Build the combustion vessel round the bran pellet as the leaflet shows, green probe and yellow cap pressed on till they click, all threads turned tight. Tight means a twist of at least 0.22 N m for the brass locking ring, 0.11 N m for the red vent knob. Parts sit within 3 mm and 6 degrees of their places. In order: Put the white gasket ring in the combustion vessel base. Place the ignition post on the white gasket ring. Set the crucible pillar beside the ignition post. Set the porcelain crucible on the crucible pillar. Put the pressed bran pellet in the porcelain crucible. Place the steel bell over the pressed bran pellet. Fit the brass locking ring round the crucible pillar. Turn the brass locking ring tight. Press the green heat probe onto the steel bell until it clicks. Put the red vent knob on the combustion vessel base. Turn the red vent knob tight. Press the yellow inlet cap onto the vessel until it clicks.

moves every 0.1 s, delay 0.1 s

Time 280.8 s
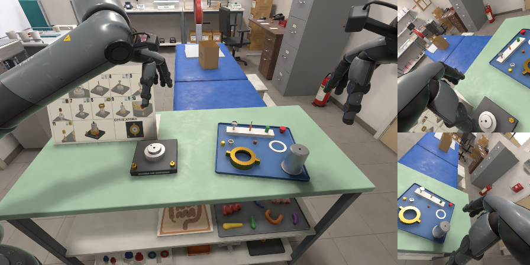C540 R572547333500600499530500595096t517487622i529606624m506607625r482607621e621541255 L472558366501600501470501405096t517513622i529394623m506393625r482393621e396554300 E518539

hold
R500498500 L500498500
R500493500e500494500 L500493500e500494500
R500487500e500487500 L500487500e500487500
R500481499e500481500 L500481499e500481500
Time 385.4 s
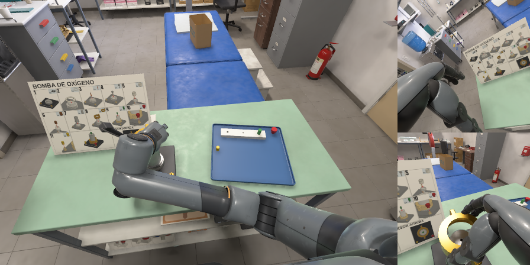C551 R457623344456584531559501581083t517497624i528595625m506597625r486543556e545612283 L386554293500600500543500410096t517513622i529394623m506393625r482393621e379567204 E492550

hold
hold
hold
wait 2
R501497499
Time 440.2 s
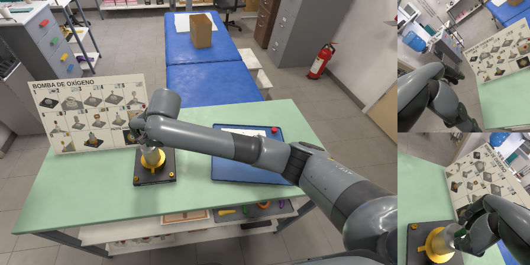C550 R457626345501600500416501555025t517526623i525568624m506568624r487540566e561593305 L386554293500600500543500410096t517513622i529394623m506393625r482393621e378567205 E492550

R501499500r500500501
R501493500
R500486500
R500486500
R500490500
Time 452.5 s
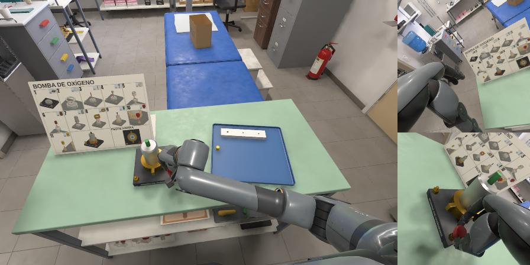C550 R475652333499600501427499568011t517526623i525561625m506545564r486543557e576611281 L386554293500600500543500410096t517513622i529394623m506393625r482393621e378567205 E492550

R501503500499532500500e479516480
R501503500499538500500
R501503500500539500500
R502503500500539500500e468509487
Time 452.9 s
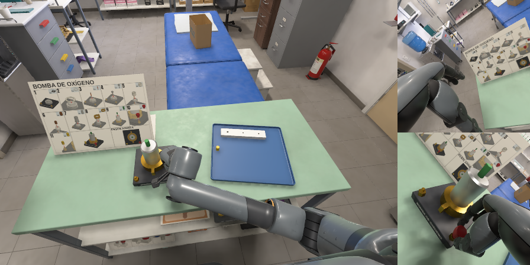C550 R475652333499600500457500590011t517526623i525561625m506545564r486543557e568616274 L386554293500600500543500410096t517513622i529394623m506393625r482393621e378567205 E492550

R501503499500537499500e475501504
R501503500500523499500
Re496498505
R501503500500502500500
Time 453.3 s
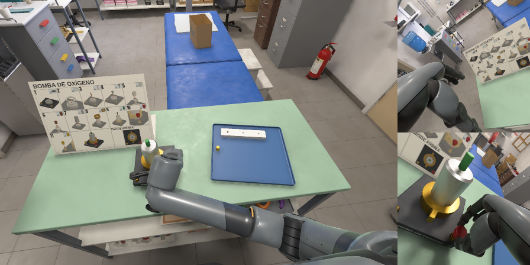C550 R476652332499600501504500600011t516526623i525561625m506545564r486543557e558618272 L386554293500600500543500410096t517513622i529394623m506393625r482393621e379567205 E492550

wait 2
Rt503512497i499489496
Rt501504499i500496499
Rt500499500i500501500
Rt500499500i500501500
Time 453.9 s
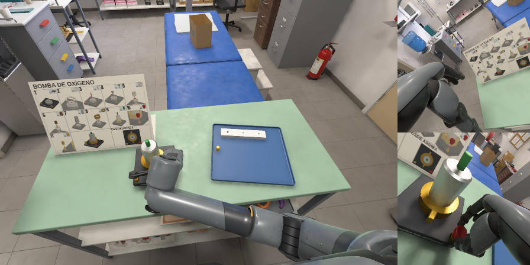C550 R476652332498600501505499600012t516525623i525562625m506545564r486543557e558618273 L386554293500600500543500410096t517513622i529394623m506393625r482393621e379567205 E492550

Rt500498500i500502500
Rt500498500i500502500
Rt501495500i501507500m500500502r500499501
Rt501494500i501509500m500499505r500499505
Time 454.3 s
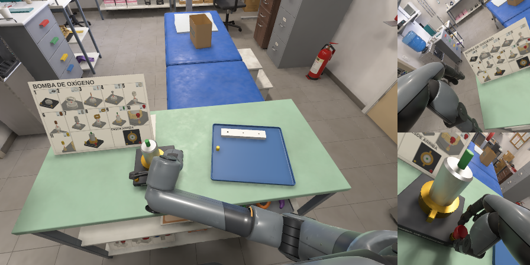C550 R476653332499600501505500600016t516523623i525565625m506545564r486543557e558618273 L386554293500600500543500410096t517513622i529394623m506393625r482393621e379567204 E492550

Rt501496500i501507500m500500506r500497507
Rt501500500m500500506r500498507
Rt500502500m500500506r500499505
hold
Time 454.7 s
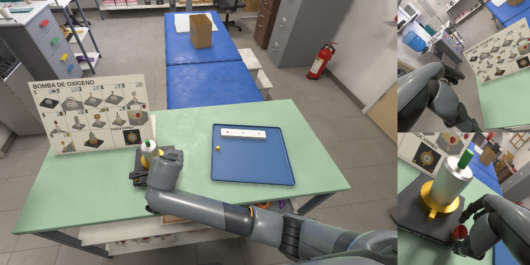C550 R476653332499600501505500600023t517519623i526573625m506544571r487540564e558618273 L386554293500600500543500410096t517513622i529394623m506393625r482393621e379567205 E492550

Rm500500503
Rr500500501
hold
R500500500500498500500
R500500500500487500500
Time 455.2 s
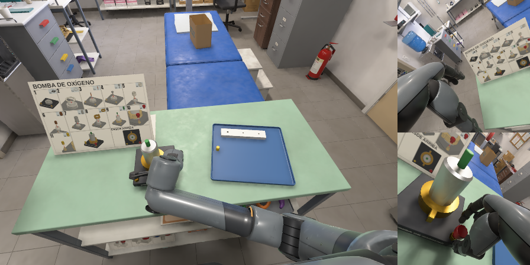C550 R476653332499600501505500600022t517520623i526573625m506544575r487540566e558618273 L386554293500600500543500410096t517513622i529394623m506393625r482393621e379567205 E492550

R500499500500477499500
R500499501500482500500
hold
hold
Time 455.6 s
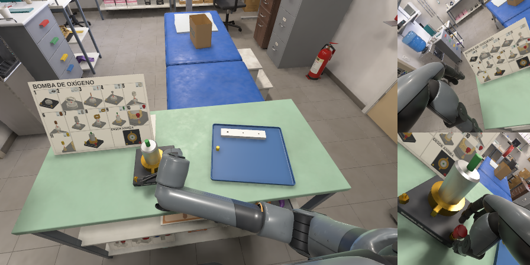C550 R476653332499600500481500598022t517520623i526573625m506544575r487540567e564617275 L386554293500600500543500410096t517513622i529394623m506393625r482393621e378567204 E492550

hold
R510499494500500499500t500497500i500503500
R519499489t500491500i501508500
R517500486t500490500i501510500e517500492
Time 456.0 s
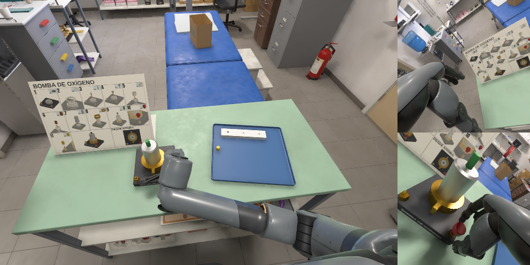C551 R479652331500600500481500598024t517519623i526574625m506544575r487540567e567617274 L387554293500600500543500410096t517513622i529394623m506393625r482393621e379567204 E492550

R510500485
R505500486
R502501487
R499500488i500497500
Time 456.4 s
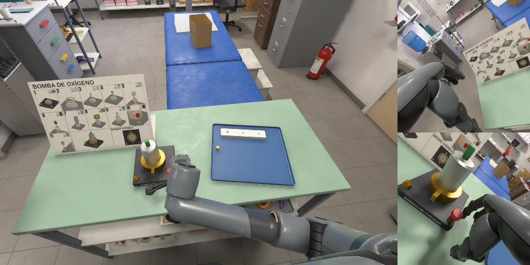C551 R483652325500600501482499598039t517510623i527587625m506544575r487540567e572617270 L386554293500600500543500410096t517513622i529394623m506393625r482393621e378567204 E492550

R497500487i499494500
R494501487i499491500
R490500489i499490500
R486500492i499493500 L497501498
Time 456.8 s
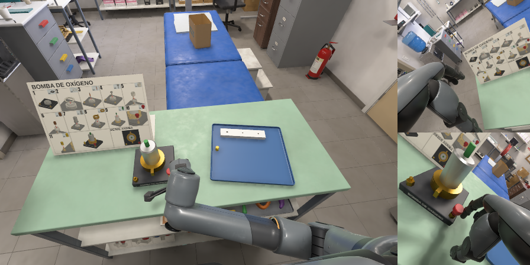C551 R483652321500600501483499599038t517510623i527584625m506544575r487540567e571618268 L386554293500600500543500410096t517513622i529394623m506393625r482393621e378567204 E492550

R483501495i500496500
R485502500i500503500
R489503504i500506500
R494503508i501508500 L501500503
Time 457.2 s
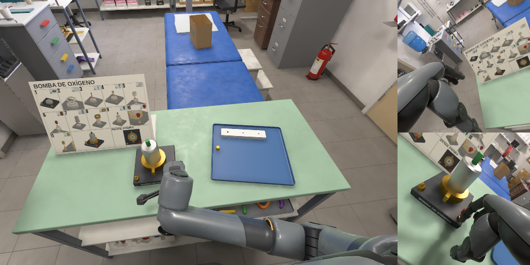C550 R478652320500600501482499598033t517510623i526575624m506544575r487540567e569619269 L386554293500600500543500410096t517513622i529394623m506393625r482393621e379567205 E492550

R497502509i501509500
R499502511i501511500
R501502513i501513501 L501500502
R505502514i501513501 L501500503
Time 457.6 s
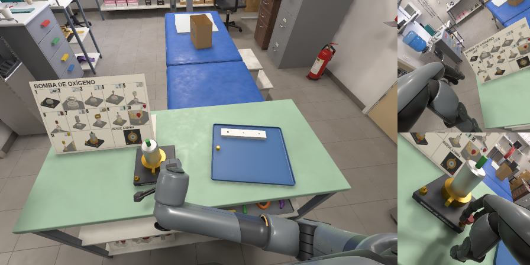C550 R476652322499600500480499598034t517510623i526577624m506544575r487540567e567618270 L386554293500600500543500410096t517513622i529394623m506393625r482393621e379567205 E492550

R509502513i501512500
R513502510
R512501506i500501500
R509500502i500497500
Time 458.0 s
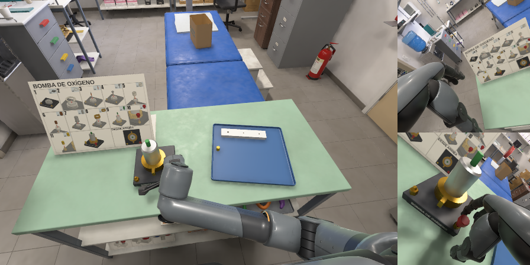C551 R479653326500600500481500598041t517510623i528591624m506544575r487540567e568618271 L387554293500600500543500410096t517513622i529394623m506393625r482393621e378566204 E492550

R506500499i499494500e507498501 L498500498
R506500497i499493500
R506500495i499492500
R506500493i499491500
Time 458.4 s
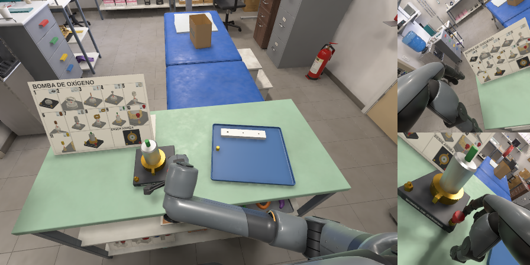C551 R482653326500600500481500598041t517510623i527589624m506544575r487540567e571617271 L386554293500600500543500410096t517513622i529394623m506393625r482393621e379567204 E492550

R504500490i499490500
R500500489i499490501
R496501489i499490501
R492500490i499492500
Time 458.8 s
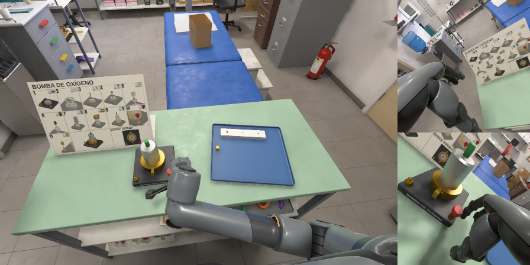C551 R483653323500600501482499598038t517510623i527583625m506544575r487540567e572618268 L386554293500600500543500410096t517513622i529394623m506393625r482393621e378567204 E492550

R489501491
R487501493
R488502496i500503500
R489502501i500506501
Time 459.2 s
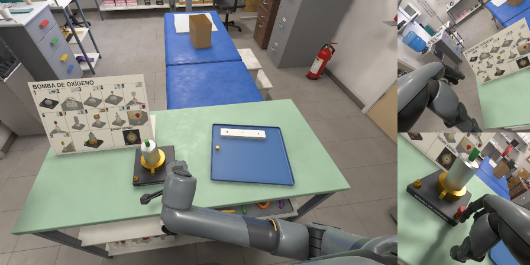C550 R480652320499600501482499598033t517510623i526574624m506544575r487540567e571618268 L386554293500600500543500410096t517513622i529394623m506393625r482393621e378567205 E492550

R491503504i501508501
R493503507i501510501
R495503509i501511500
R498502512i501513500
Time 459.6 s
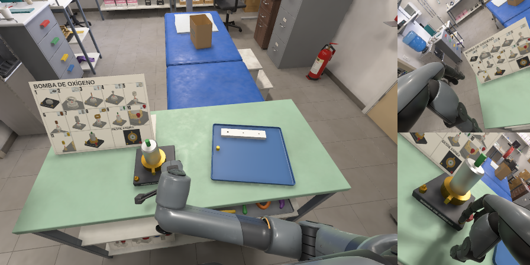C550 R477652321499600501481499598033t517510623i526575625m506544575r487540567e568619269 L386554293500600500543500410096t517513622i529394623m506393625r482393621e379567205 E492550

R502502513i501513500 L501500503
R506502514i501512499 L502500503
R509501512i501510499
R512501509
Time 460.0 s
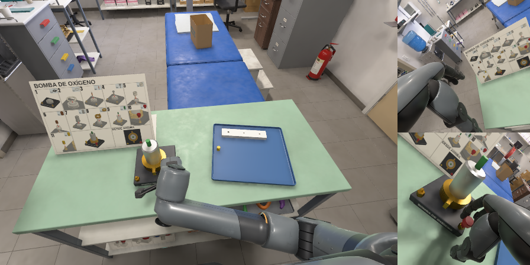C550 R477653325500600500480499598040t517510623i527588625m506544575r487540567e567618271 L387554293501600500543500410096t517513622i529394623m506393625r482393621e379567205 E492550

R510500505i500500501
Ri500497501
Ri499494500 L498500499
Ri499493500
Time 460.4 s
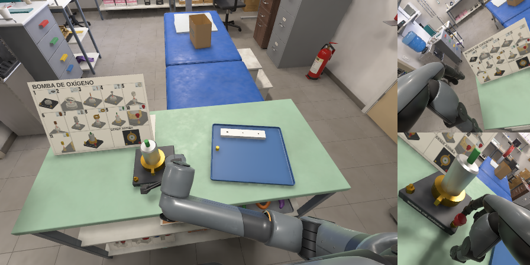C550 R479653326500600500481500598041t517510623i527590625m506544575r487540567e568618271 L387554293500600500543500410096t517513622i529394623m506393625r482393621e378567205 E492550

Ri499493500
R499500499i499492500 L501500499
R500500498i499492500
R503500498i499492500
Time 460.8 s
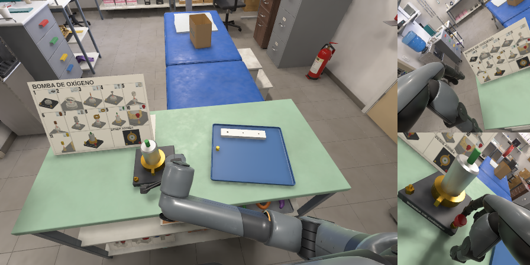C551 R479653326500600500482500598040t517510623i527587625m506544575r487540567e568618270 L386554292500600500543500410096t517513622i529394623m506393625r482393621e378567204 E492550

R506500497i499491500
R508500495i499490500e509499499
R508500493
R506500491i499489500
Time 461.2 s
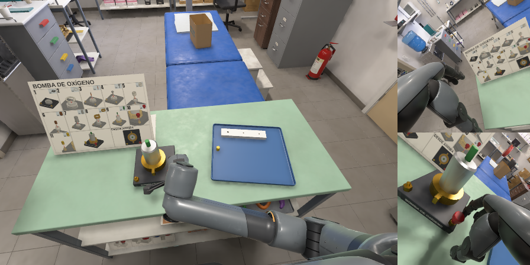C551 R482653326500600501482499598039t517510623i527587625m506544575r487540567e571617270 L386554292500600500543500410096t517513622i529394623m506393625r482393621e379567204 E492550

R503500489i499489500
R499500488i499490500
R495501489
R493501491i500497500
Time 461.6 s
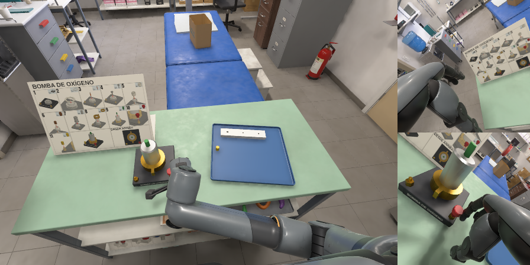C550 R483653323500600501482499598035t517510623i526578625m506544575r487540567e572618268 L386554292500600500543500410096t517513622i529394623m506393625r482393621e378567205 E492550

R491501492i500501500
R489501494i500504500
R489502497i500506500
R490502501i501508500
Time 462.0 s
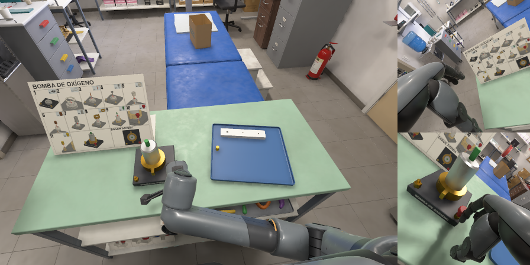C550 R480652320499600501482499598033t517510623i526574625m506544575r487540567e570618268 L386554293500600500543500410096t517513622i529394623m506393625r482393621e378567205 E492550

R490502504i501510500
R492503508i501512500
R495503510i501513500
R498502512i501515500
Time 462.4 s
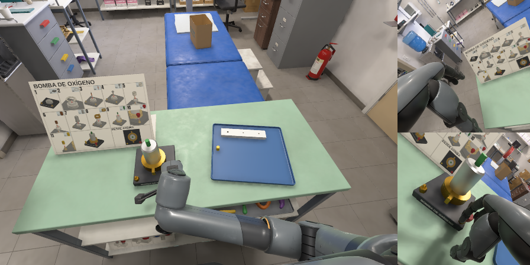C550 R477652321499600501481499598033t517510623i526575624m506544575r487540567e568619269 L386554293500600500543500410096t517513622i529394623m506393625r482393621e379567205 E492550

R502502513i501515500
R506502513i501512500 L502500503
R509501511
R510501507i500502500
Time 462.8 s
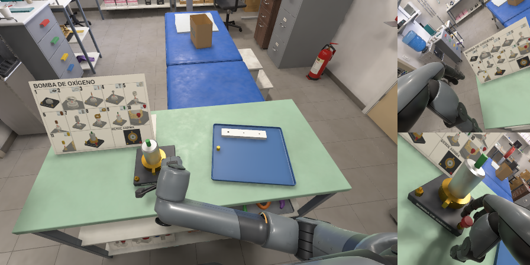C550 R477653325500600500481500598041t517510623i528591625m506544575r487540567e567618270 L387554293500600500543500410096t517513622i529394623m506393625r482393621e379567204 E492550

R508499504i500497500
R507500501i499493500
R507500500i499492500 L499500499
R507500498e508498500
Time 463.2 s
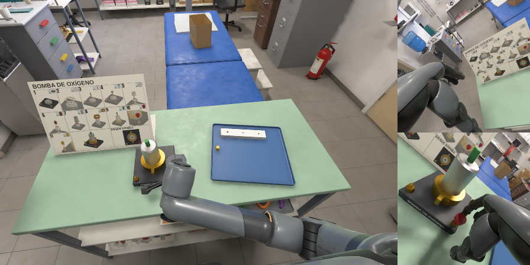C550 R480653326500600500481500598041t517510623i527590624m506544575r487540567e569618270 L387554293500600500543500410096t517513622i529394623m506393625r482393621e379567205 E492550

R507500495i499492500
R506500492i499491501
R504500490i499491501
R500501489i499491500
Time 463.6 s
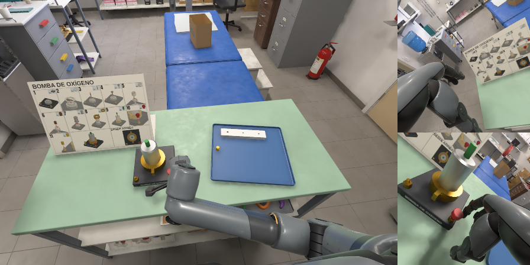C551 R483653325500600501482499598039t517510623i527587625m506544575r487540567e572617269 L386554293500600500543500410096t517513622i529394623m506393625r482393621e378567204 E492550

R496501488i499491500
R493500489i499492500
R489500491 L498500499
R487501494i500499500
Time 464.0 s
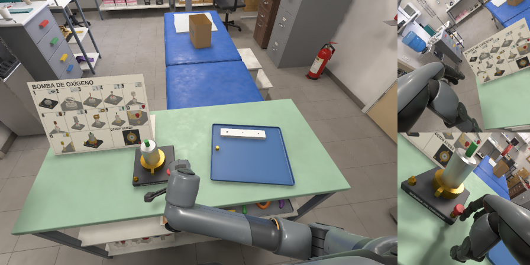C550 R482653321500600501482499598034t517510623i526577625m506544575r487540567e572618267 L386554293500600500543500410096t517513622i529394623m506393625r482393621e378567205 E492550

R488502497i500503500
R489503501i501507500
R491503504i501509500 L500501503
R493503507i501511500
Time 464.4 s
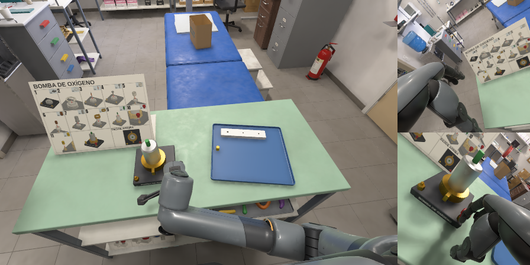C550 R478653320499600501482499598033t517510623i526574625m506544575r487540567e569619268 L386554293500600500543500410096t517513622i529394623m506393625r482393621e378567205 E492550

R495503510i501512500
R498502512i501514500
R501502513i501516500 L500500502
R505502514i501516500 L501500503
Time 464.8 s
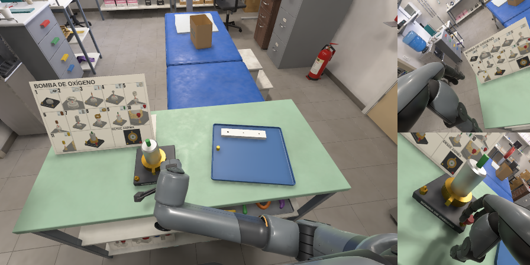C550 R476653322499600500480499598034t517510623i526576624m506544575r487540567e567619270 L387554293500600500543500410096t517513622i529394623m506393625r482393621e379567205 E492550

R508501515i501517500
R508501518i501517500
R507501522i502519500
R508501520i502522499
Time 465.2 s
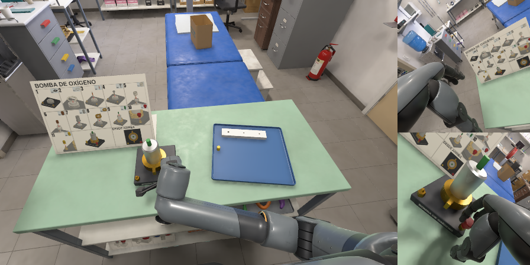C550 R476653326499600500479500598034t517510623i526577625m506544575r487540567e567618272 L387554293501600501543500410096t517513622i529394623m506393625r482393621e379567206 E492550

R504502510i501507499 L503500505
R500500502i499492500
R497499497i499489501 L498500496
R497499497i499491501
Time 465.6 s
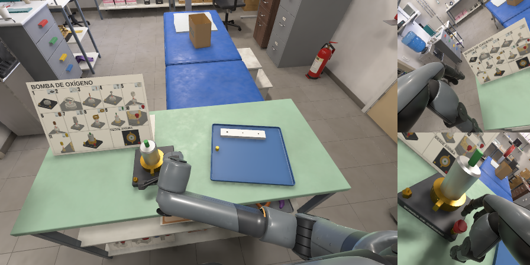C551 R477653329500600500481500598041t517510623i527590624m506544575r487540567e565617272 L386554293500600500543500410096t517513622i529394623m506393625r482393621e378566204 E492550

R499500500500499500500t500502500i500497500 L499500498
R500500503500494500500t500507500i499494500e506496507
R500500503500489500500t500510500i499489500
R500499503500486500500t500503500i499494500
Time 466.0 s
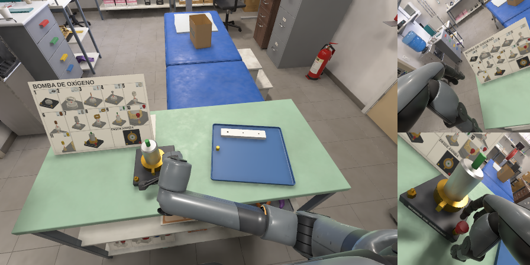C550 R476653330500600500475500597033t517514623i527582625m506544575r487540567e566617274 L386554292500600500543500410096t517513622i529394623m506393625r482393621e379567204 E492550

R500499502500486500500t500497500i500499500 L501500500
R499499502500486500500t500501500i500497500
R499499503500485500500
R499499504500485500500t500504500
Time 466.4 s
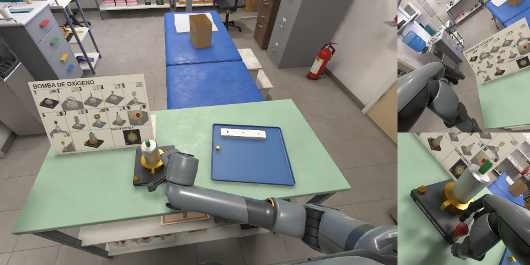C550 R476653331500600500455500589028t517516623i526575625m506544575r487540567e571614277 L387554293500600500543500410096t517513622i529394623m506393625r482393621e379567205 E492550

R499500503500487500500t500506500i499494499
R500500502500492500500t501514498i499486497m500500497r500500497
Rt500501500i500499500m500499500r500501500
Ri501505501m500500501r500500501
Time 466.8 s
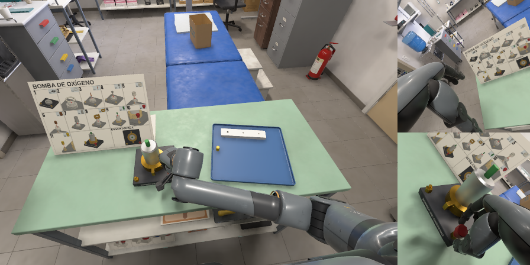C551 R476653332500600501441500581013t517526623i525565623m506544573r487540565e574612280 L387554293500600500543500410096t517513622i529394623m506393625r482393621e378567204 E492550

Rt499497501i500504501
Rt500509499i499492499m500500499r500500499
Rt500502500i500499500m500500501r500500501
Rt500505500i499497500m500500501r500500501
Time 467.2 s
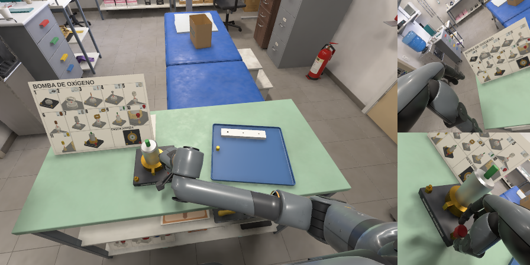C550 R476653332500600501441500581012t517526623i525566624m506544574r487540566e575612280 L387554293500600500543500410096t517513622i529394623m506393625r482393621e379567205 E492550

Rt500501500i500499500m500500501r500500501
Rt501511497i499489497m500500497r500500498
Rt502519495i499482494r500500497
Rt502521493i498480492m500500497r500500497
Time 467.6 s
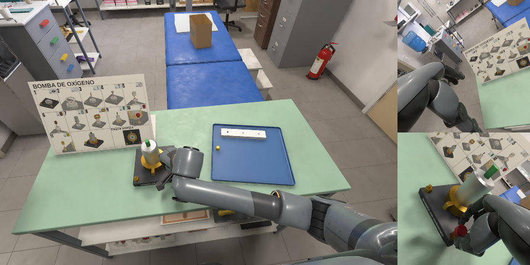C550 R476653332500600501441500581010t517528623i525565624m506544574r487540566e575612280 L387554293500600500543500410096t517513622i529394623m506393625r482393621e379567205 E492550

Rt502521494i498480493m500500497r500500497
Rt503521493m500500497r500500497
Rm500500497r500500497
Rm500500497r500500497
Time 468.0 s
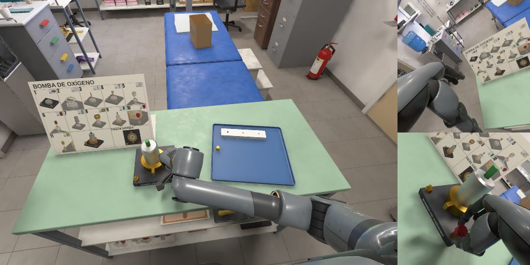C550 R476653332500600501442500581008t516529623i525564624m506544570r487540562e575612280 L387554293500600500543500410096t517513622i529394623m506393625r482393621e379567205 E492550

hold
R500500500500503500500m500500497r500501497
R500500500500517500500
R500500499499532500500m500500497r500501498e474514486
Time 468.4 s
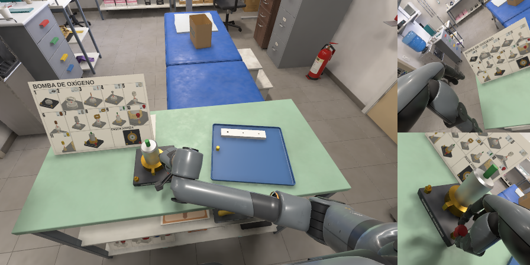C550 R476653332500600501446500584008t516529623i525564624m506544566r487541559e574612280 L387554293500600500543500410096t517513622i529394623m506393625r482393621e378567205 E492550

R501501499500540500500
R501501500500542500500t508520494m500501498r500501499
R501500499500542500500
R502500499500542499500t512520494r500501499e456503491 L501499500
